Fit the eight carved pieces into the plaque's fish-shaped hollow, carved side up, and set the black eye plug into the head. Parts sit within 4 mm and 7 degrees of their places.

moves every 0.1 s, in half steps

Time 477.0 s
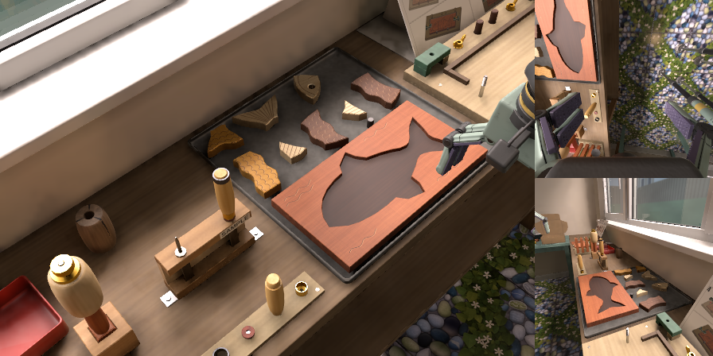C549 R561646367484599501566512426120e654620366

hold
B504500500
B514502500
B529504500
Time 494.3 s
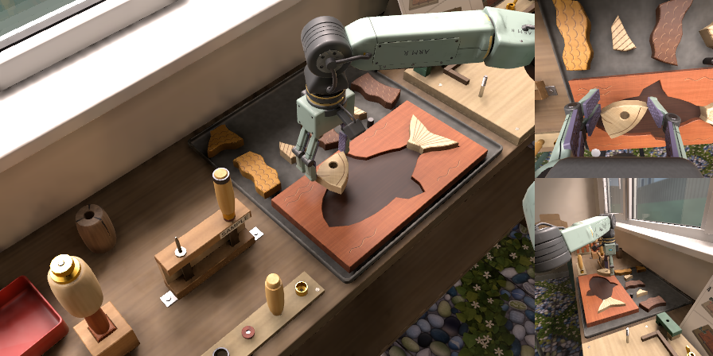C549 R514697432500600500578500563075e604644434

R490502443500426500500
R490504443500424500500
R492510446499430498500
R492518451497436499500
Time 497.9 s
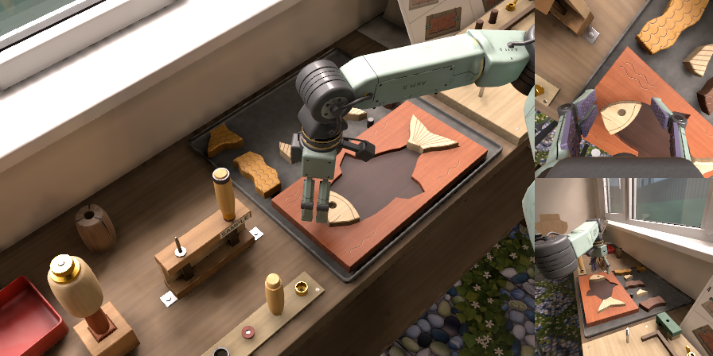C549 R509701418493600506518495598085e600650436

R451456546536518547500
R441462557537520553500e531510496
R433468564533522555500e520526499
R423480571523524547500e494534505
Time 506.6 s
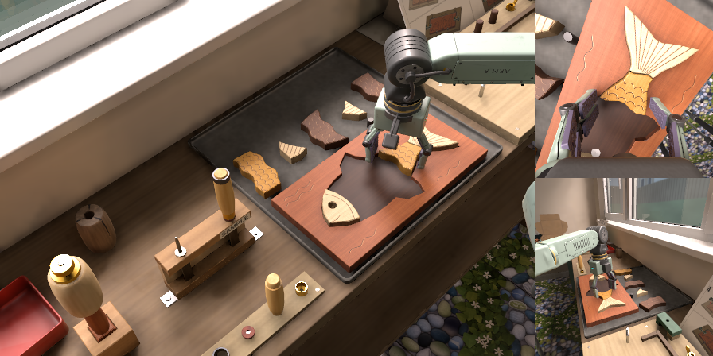C549 R549707441504600508592499461082e635651424

R498478501501500502500
R495466509510498506500
R489458523526494516500
R482454540543488524500
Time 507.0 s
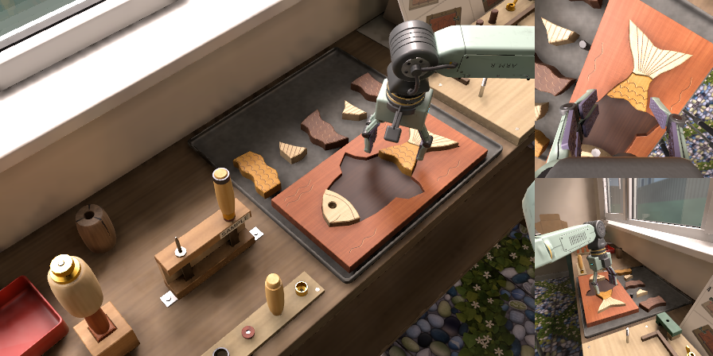C549 R547701443499599516592507463082e637648422

R477454553556484528500
R471458568559482525500e536518478
R463466585553480519500
R460482593528480502500
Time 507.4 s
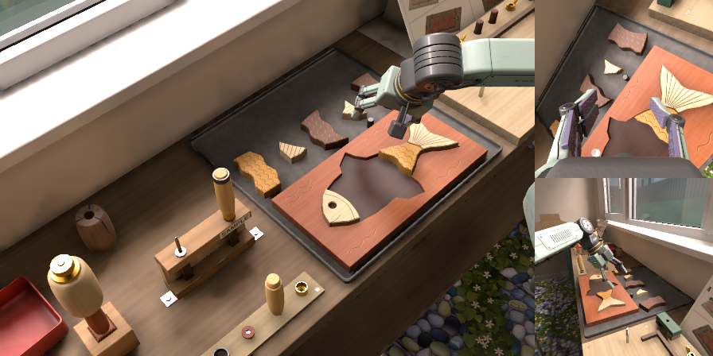C549 R541692457479584551593534483082e644651418

R464500591491480482500
R470514579459482471500
R475522563442484468500
R482528545441488471500
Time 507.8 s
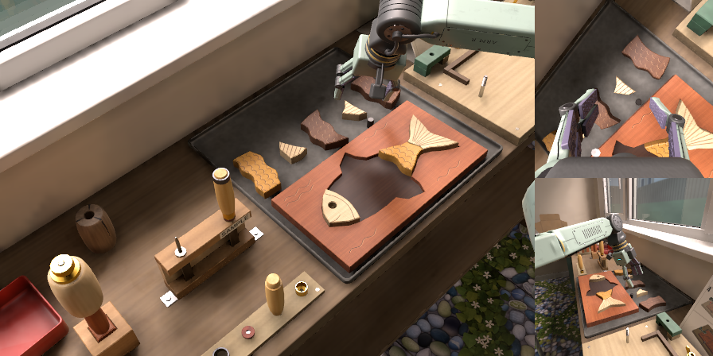C549 R535694474488595529598515490082e627646427

R484532532446490475500
R490534520461494483500
R496534511480496492500
R499526503
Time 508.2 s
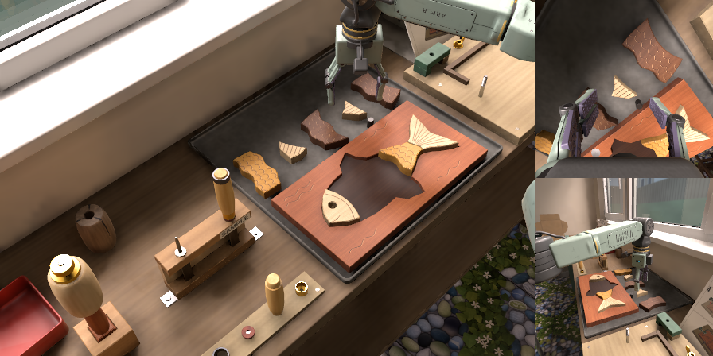C549 R533701478500600499600500494082e611649434

R500512500
R500504500
hold
hold
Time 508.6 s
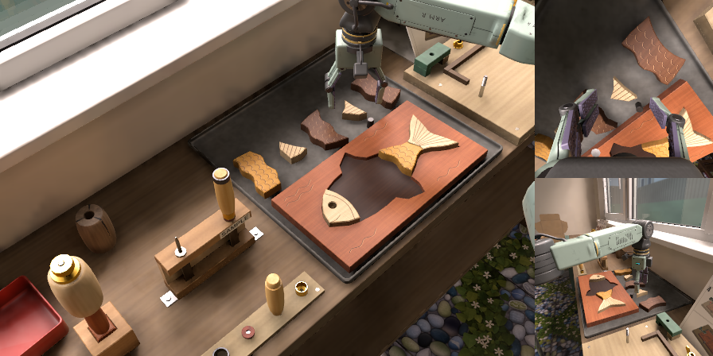C549 R533702479500600500600500494082e611649434

R500508500500500500477
R500518500
R500526500
R500528500
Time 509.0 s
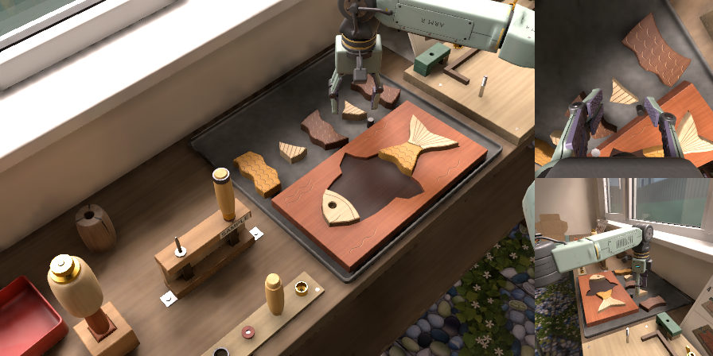C549 R533706478500600500600500494063e611651434

R501526502
R501520502
R500512500
hold
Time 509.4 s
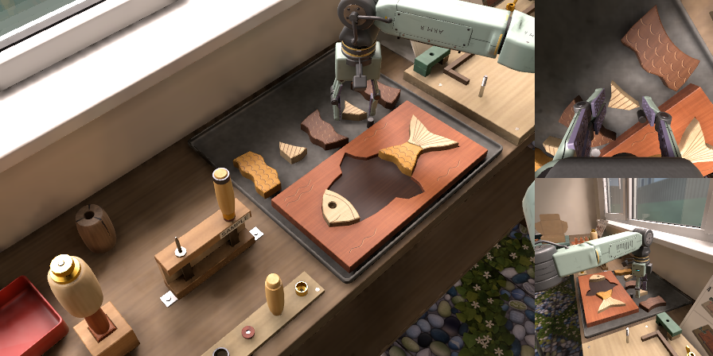C549 R533710479500600500600500494059e611653434

hold
hold
R500500500500500500486
hold
hold
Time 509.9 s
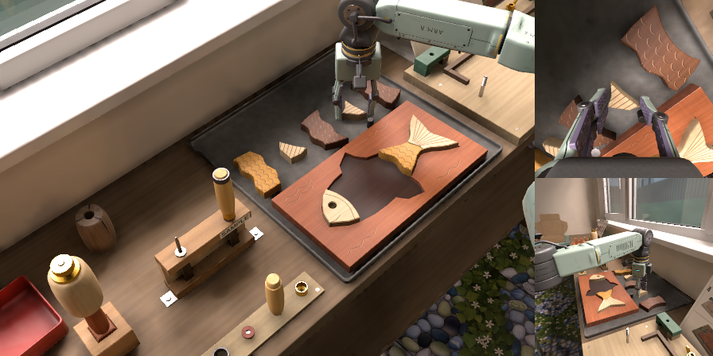C549 R533710479500600500600500494051e611653434

hold
hold
hold
R500492500500500500494
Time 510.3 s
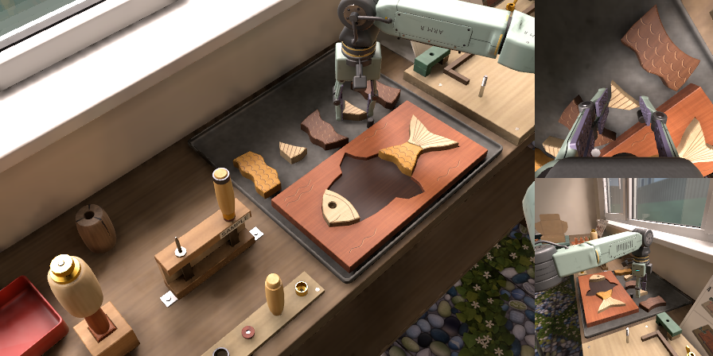C549 R533710479500600500600500494050e611653434

R500480500
R497464495500510500500
R496450482500526500500e501480497
R495450467500546500500
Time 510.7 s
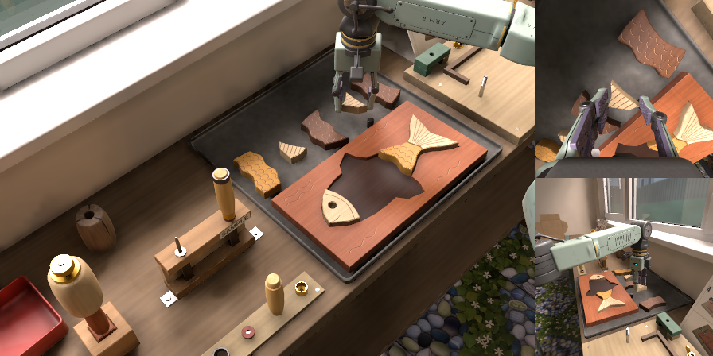C549 R532702476500600501598500481050e611650434

R491462453500562500500
R490476447499572498500
R490484447497576499500
R491490444498578501500
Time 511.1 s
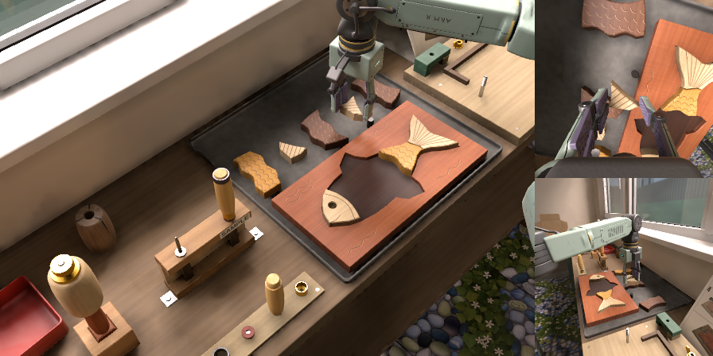C549 R530697465500600500576500435050e613645432

R489494445500576500500
R489496445500574500500
R490500447498574501500
R490502447498576501500
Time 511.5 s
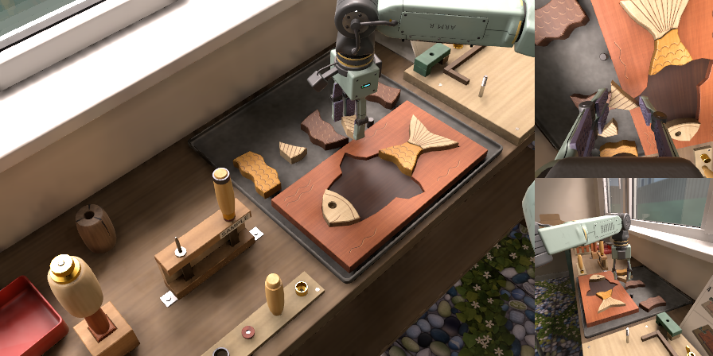C549 R528696454500600500532500405050e615641431

R489506445498576501500
R490512447498574501500
R492516455500564500500
R493522468500546500500
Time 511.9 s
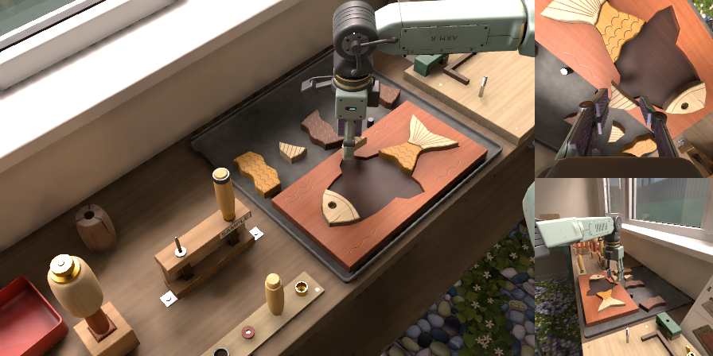C549 R526699444500600501483501402050e615638430

R496526482498524501500
R500524496
hold
R500504500
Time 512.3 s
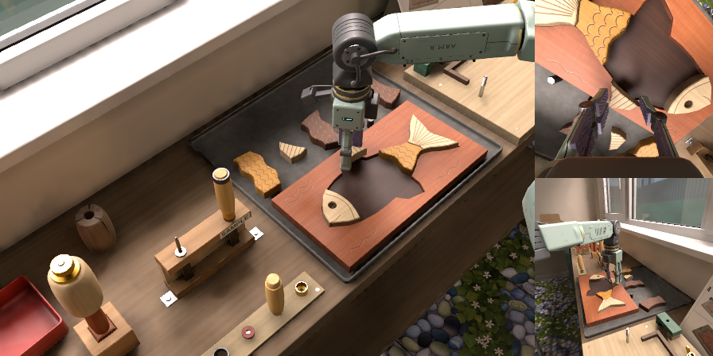C549 R526703442500600500476499403050e615639430

hold
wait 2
R500502500
R499506498502500499500
R499508498
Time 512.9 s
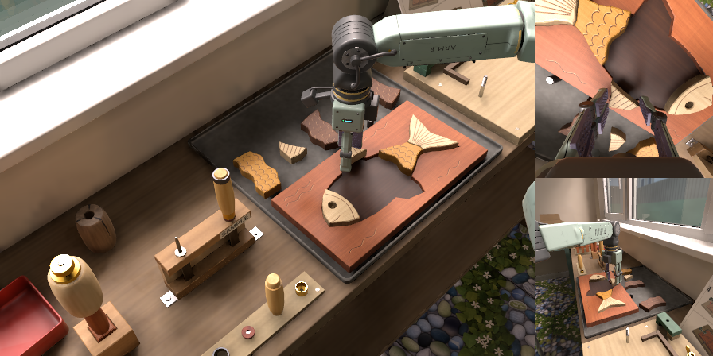C549 R526704442500600500476500403050e615639430

R499508498
R502508499
R502508499
R501508502
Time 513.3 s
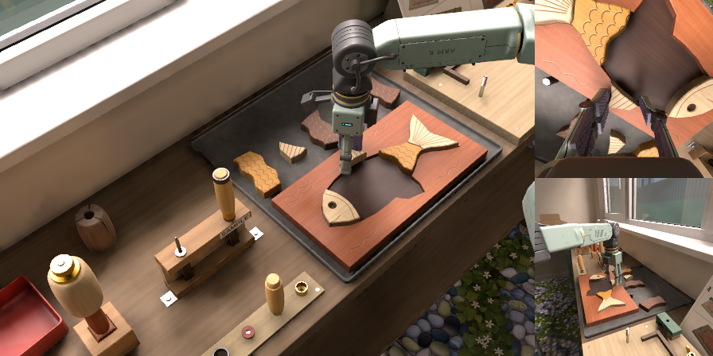C549 R526705442500600500476500403050e615640430

R500508500
R500508500
hold
R500502500
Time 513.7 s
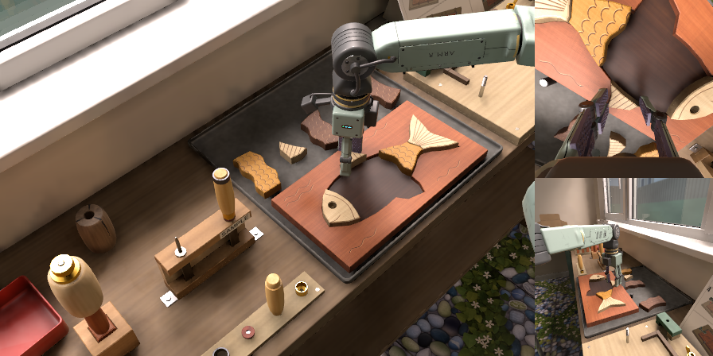C549 R526707442500600500476500403050e615640431

hold
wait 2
R500500500500500500540
R500500500500500500540
R500500500500500500540
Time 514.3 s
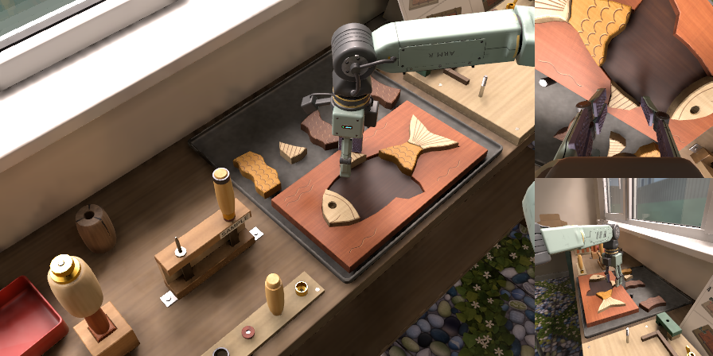C549 R526707442500600500476500403059e615640431

R500500500500500500540
R500500500500500500540
R500500500500500500540
hold
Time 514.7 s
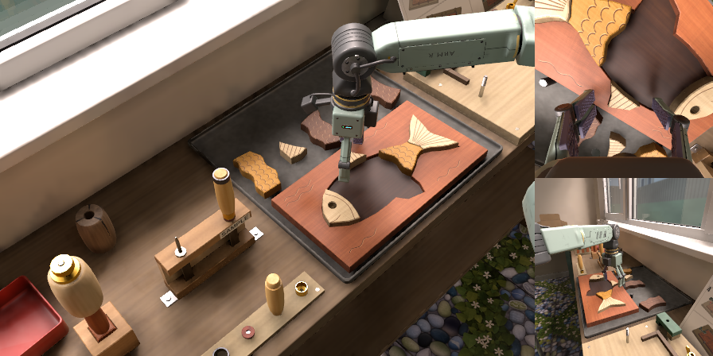C549 R526707442500600500476500403093e615640431

hold
hold
hold
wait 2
R500498500
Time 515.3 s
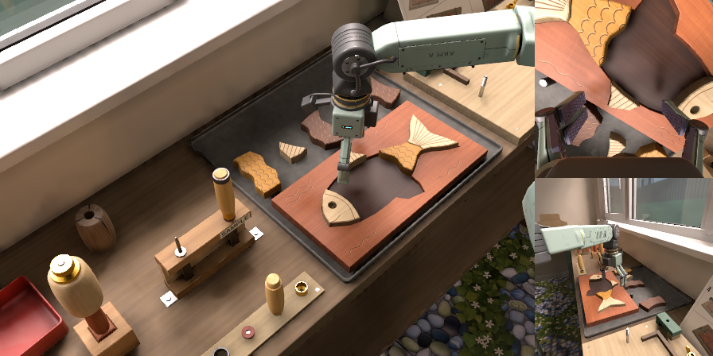C549 R526707442500600500476500403111e615640431

R500496500
R498488501
R498478501501500502500
R494464512510494506500
